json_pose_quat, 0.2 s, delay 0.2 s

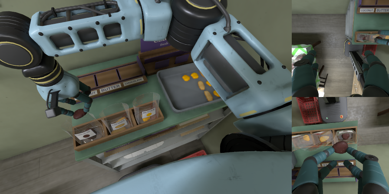R 374 103 1060, 1 -2 -100, 7 100 -2, 28, tips 18 -22 131, 19 22 131, -19 16 130, -19 -16 130. L 329 321 1220, 0 0 -100, 0 -100 0, 112, tips 19 66 131, 19 -66 131, -19 -66 131, -19 66 131. Base. Head -20 57. Camera 119 -21 1417, 50 -19 -84, -34 -94 0
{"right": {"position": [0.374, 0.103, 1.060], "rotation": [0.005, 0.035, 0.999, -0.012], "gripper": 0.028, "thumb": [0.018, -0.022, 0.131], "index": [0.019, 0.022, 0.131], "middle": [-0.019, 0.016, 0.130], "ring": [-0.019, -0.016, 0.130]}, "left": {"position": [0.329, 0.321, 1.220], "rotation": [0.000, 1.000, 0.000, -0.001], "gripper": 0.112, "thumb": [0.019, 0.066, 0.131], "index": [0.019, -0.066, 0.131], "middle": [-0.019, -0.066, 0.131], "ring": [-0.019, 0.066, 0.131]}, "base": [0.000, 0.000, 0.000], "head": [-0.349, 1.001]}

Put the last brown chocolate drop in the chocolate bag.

{"right": {"position": [0.371, 0.129, 1.023], "rotation": [0.000, -0.006, 1.000, 0.001], "gripper": 0.013, "thumb": [0.019, -0.018, 0.131], "index": [0.021, 0.016, 0.130], "middle": [-0.019, 0.015, 0.130]}, "left": {"position": [0.329, 0.320, 1.220]}}
